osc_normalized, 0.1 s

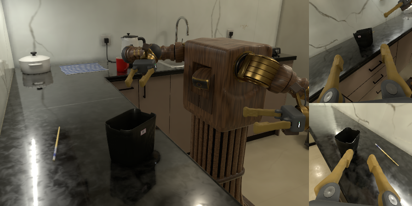R 470 64 1041, 65 67 -37, 69 -72 -10, 40. L 266 437 1006, 86 -50 -8, -50 -86 -3, 100. Camera 785 910 1301, -39 -85 -35, -91 42 0

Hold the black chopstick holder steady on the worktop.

[0.068, 0.118, -0.014, -0.064, 0.077, -0.047, 0.19, 0.000, 0.000, 0.000, 0.000, 0.000, 0.000, -1.00]
